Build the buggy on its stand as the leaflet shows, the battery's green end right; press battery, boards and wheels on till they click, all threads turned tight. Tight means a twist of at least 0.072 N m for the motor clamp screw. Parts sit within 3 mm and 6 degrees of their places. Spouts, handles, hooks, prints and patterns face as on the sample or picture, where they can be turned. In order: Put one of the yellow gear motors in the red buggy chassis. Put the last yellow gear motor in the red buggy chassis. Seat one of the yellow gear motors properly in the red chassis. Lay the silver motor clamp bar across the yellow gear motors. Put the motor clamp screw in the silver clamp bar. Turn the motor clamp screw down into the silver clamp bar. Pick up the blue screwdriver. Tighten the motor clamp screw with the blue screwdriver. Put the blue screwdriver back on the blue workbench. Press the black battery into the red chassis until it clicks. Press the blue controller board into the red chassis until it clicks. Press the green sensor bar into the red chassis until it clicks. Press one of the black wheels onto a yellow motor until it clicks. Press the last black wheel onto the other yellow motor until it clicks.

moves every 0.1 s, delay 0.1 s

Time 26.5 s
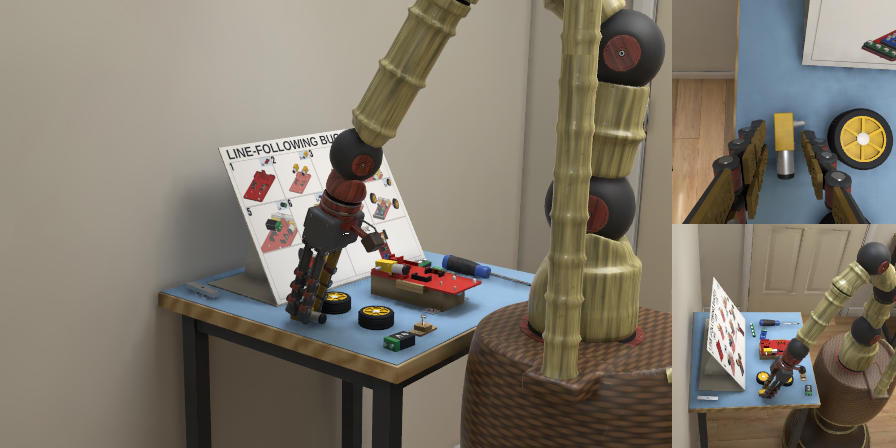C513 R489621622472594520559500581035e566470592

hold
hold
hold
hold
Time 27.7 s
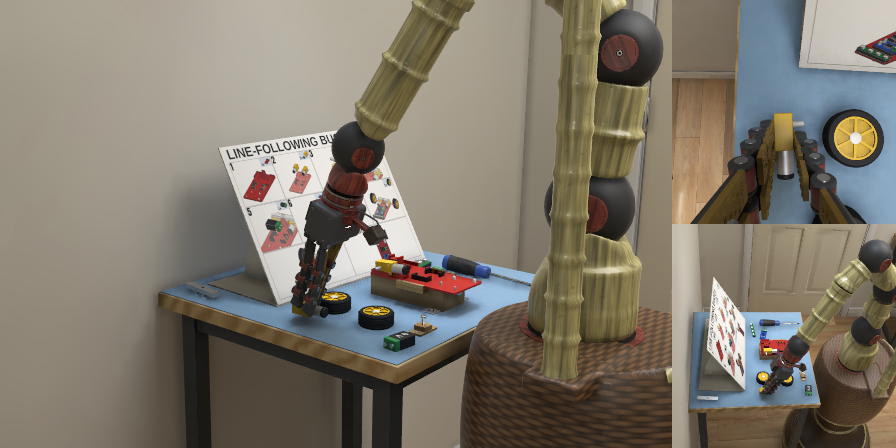C513 R490617623472594519559501581018e569468592

R530464527498501499500
R536467533499501498500
R540473537500501498500
R543481540501502498500
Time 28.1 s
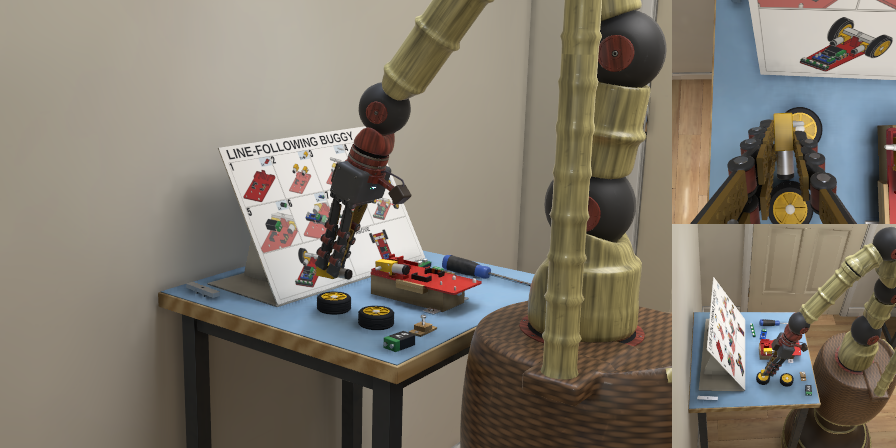C513 R500605632472594517560503580018e584461590

R544488542502502498500
R544495542503503498500
R543500540503503499500
R540505536502503500500
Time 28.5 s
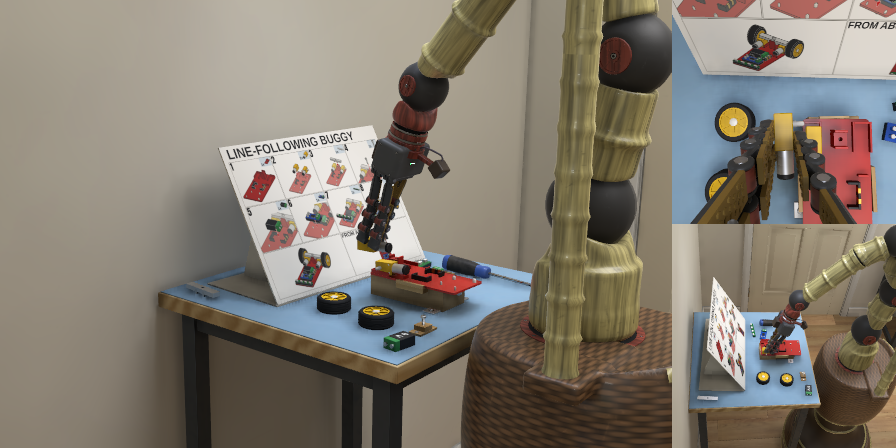C513 R520598652474595519562502579018e592460586

R535508531
R526512523501502499500
R518514515
R509512508
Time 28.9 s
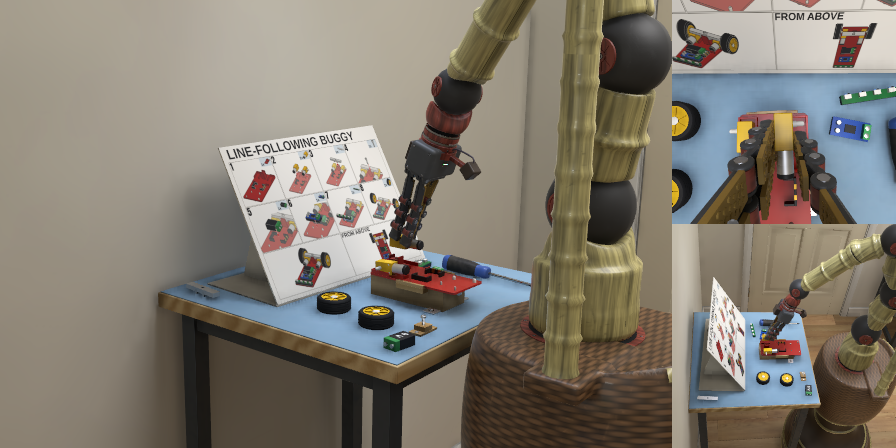C513 R534601665473594521564501577018e591461589

R504509502501500500500
R501505499
hold
hold
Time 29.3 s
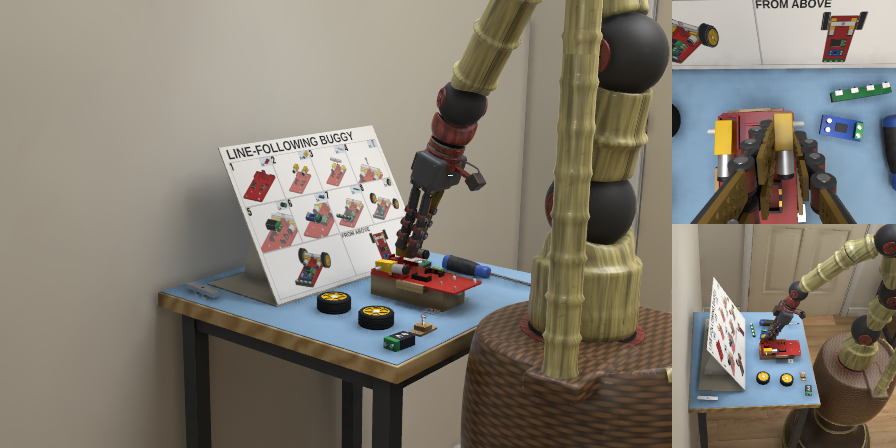C513 R536606667474594522564500577018e589462593

hold
R501500500
R501502500
R501504500
R501504500
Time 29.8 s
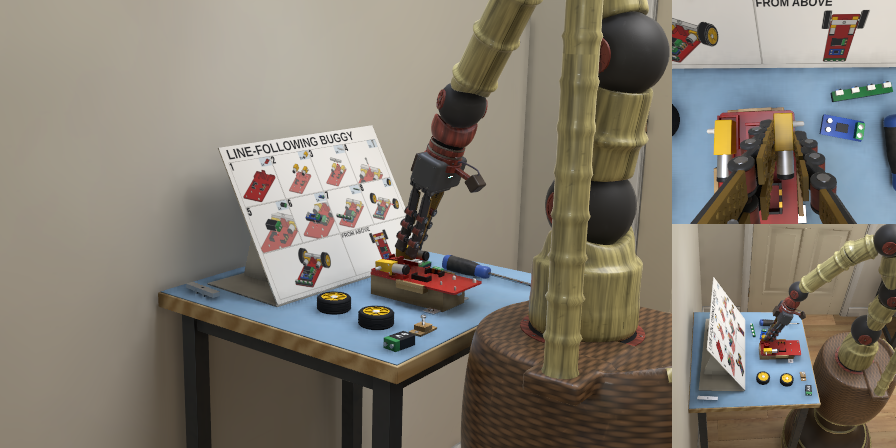C513 R536606667474594522564500577018e589462593

R501504500
R501504499
R501504499
R501504500
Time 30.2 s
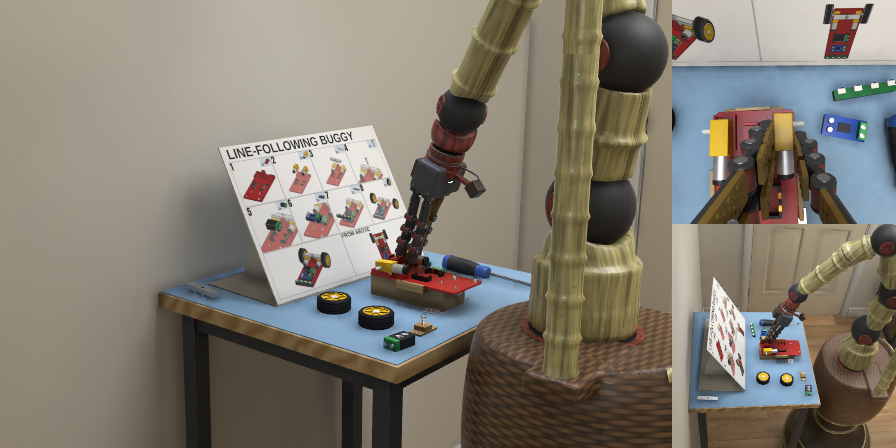C513 R536609667474594522564500577018e588463595

R501503500
R501499500
hold
hold
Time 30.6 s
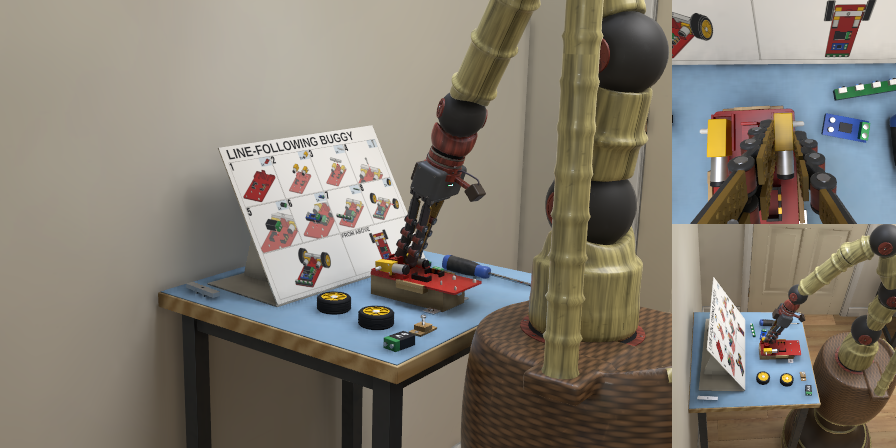C513 R536610667474594522564500577018e587463596

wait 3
R501499499500500500510
R501499499500500500504
hold
hold
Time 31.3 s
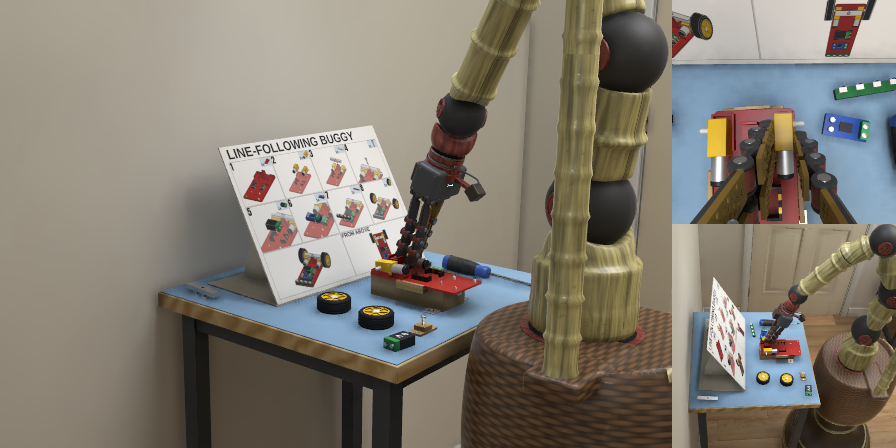C513 R536610667474594522564500577019e587463596

R500498500
hold
hold
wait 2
R501496500
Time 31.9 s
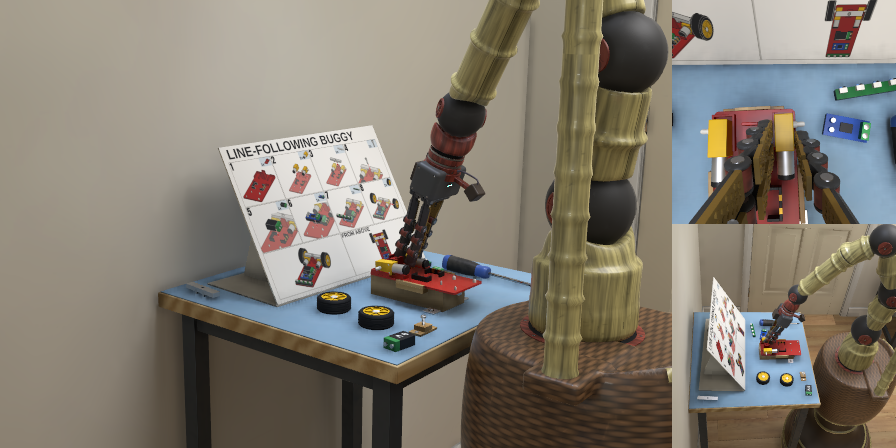C513 R536610667474594522564500577022e587463596

R501493500
R501488500
R501484498
R497482494
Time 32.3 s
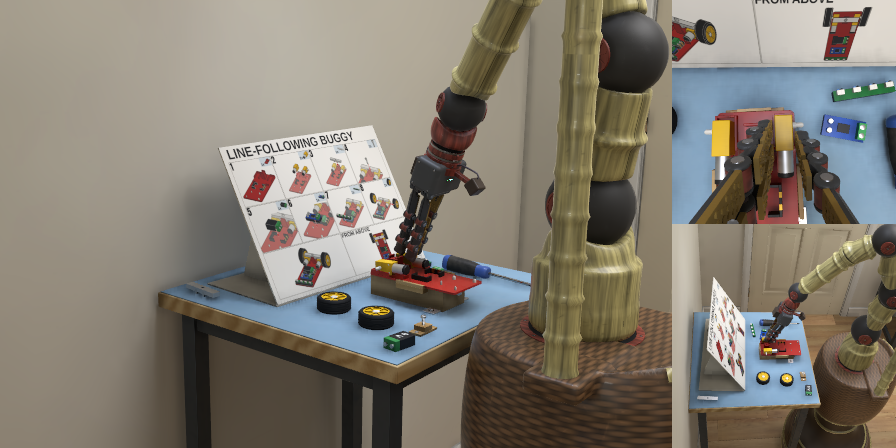C513 R535607667474594522564500577022e588463594

R492481489499500499500
R486486482498501498500
R482493477498501498500
R483501477498500498500
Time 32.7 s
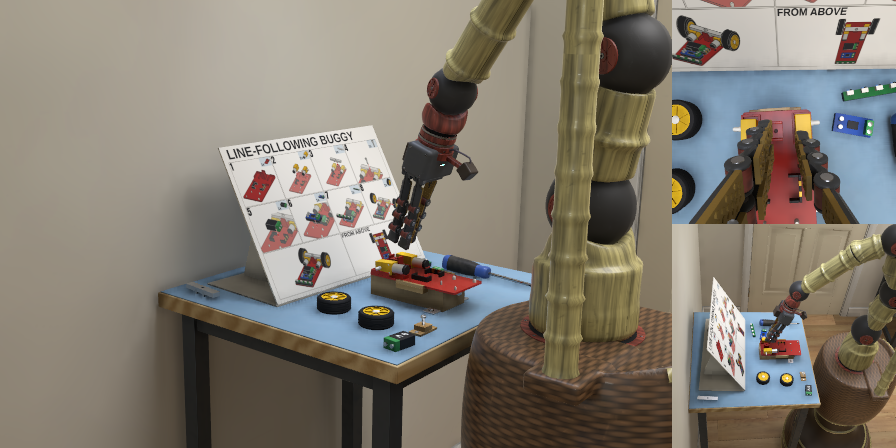C513 R531600661476595521565500576022e591461588

R486506480498500498500
R492507488498500499500
R497506495
hold
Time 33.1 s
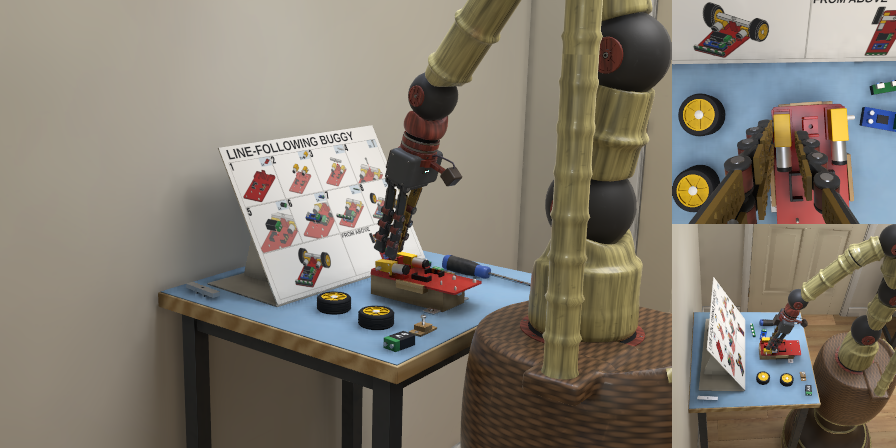C513 R525603655479596519565499576022e590461589

hold
hold
hold
R501502500
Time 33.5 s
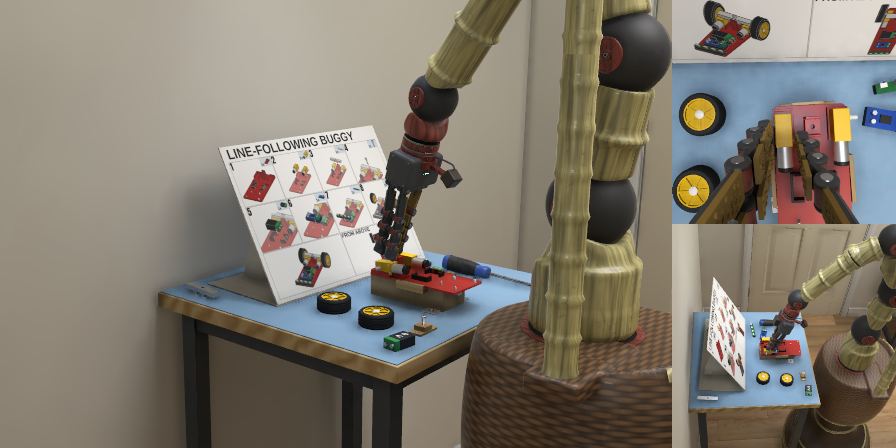C513 R525604654478596519565500576022e589461590

R501505500
R501509500
R501511499500499500500
R501510499
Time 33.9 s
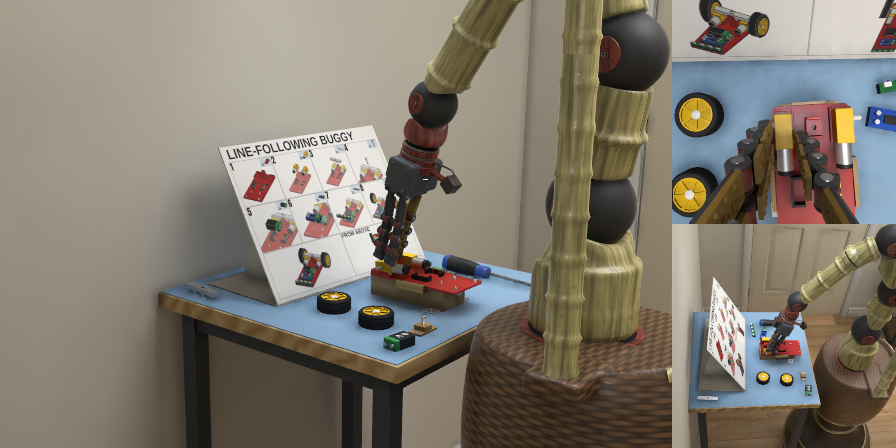C513 R525607654478596518565500576022e587461591

R501506500
R501502500500500500500
hold
hold
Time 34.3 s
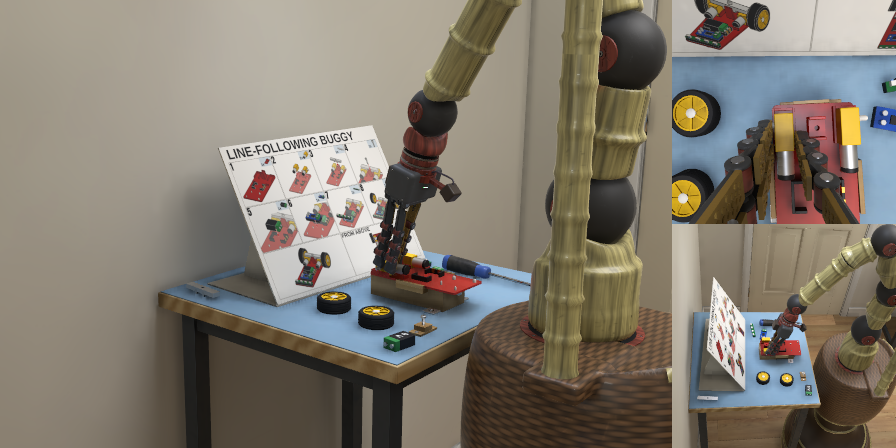C513 R525610654478596518564500577022e585462594

R501499500500500500488
hold
hold
hold
hold
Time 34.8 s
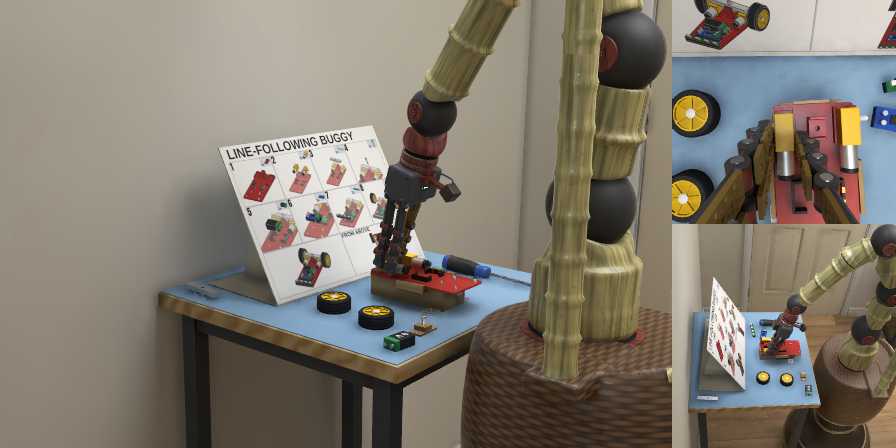C513 R525610654479596518564500576020e585462594

hold
hold
hold
hold
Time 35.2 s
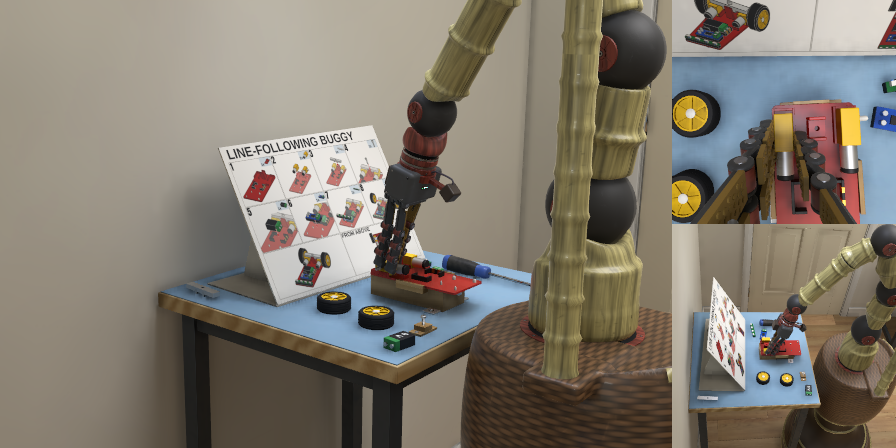C513 R525610654479596518564500577018e585462594

hold
R501498501
R499498502
R499499502501500502500
R500500500503500504500
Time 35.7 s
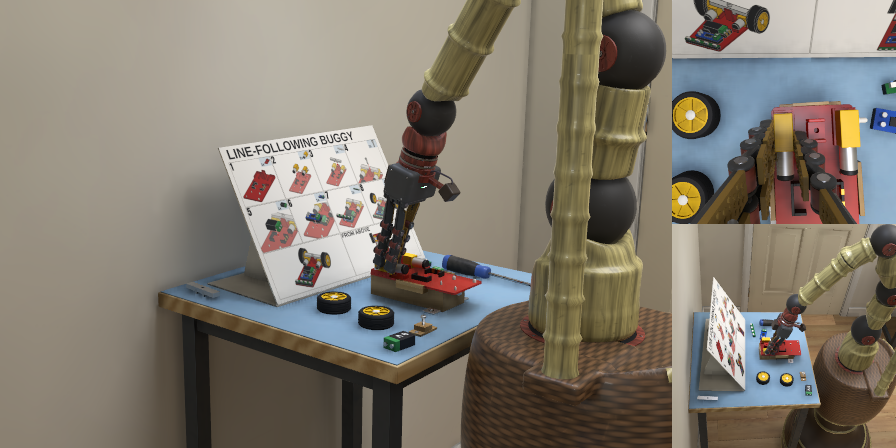C513 R525610655478596518564500577018e585462594

R502501499504500505500
R502501499e504504497
R502501500
R501499500500500500500
